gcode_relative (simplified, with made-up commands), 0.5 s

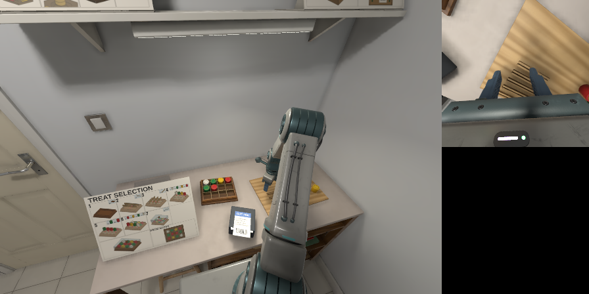R 504 -263 93, 0 0 -100, 63 -77 0, 50. Base. Head -14 40. Camera 6 129 855, 74 -19 -64, -24 -97 0

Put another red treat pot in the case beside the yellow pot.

G91 G1 X-35.9 Y-106.6 Z-0.1
